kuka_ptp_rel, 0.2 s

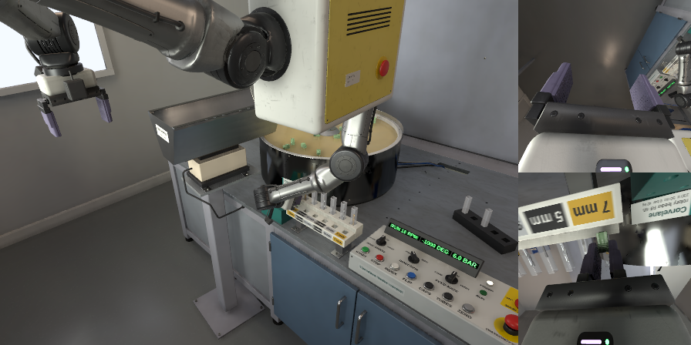R joints -6 -8 -21 65 -65 -100 128, 267 -201 141, -5 -90 -44, 100 -5 0, 16. L joints 10 117 -19 132 105 -67 32, 313 438 634, 0 0 -100, 0 -100 0, 94. Torso joints 606. Base. Camera -438 622 858, 65 -59 -48, -69 -72 -6

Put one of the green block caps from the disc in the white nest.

R: PTP_REL {A1 0.14, A2 -0.04, A3 0.01, A4 -0.36, A5 0.06, A6 0.09, A7 0.21}
R: GRIP(10.5)
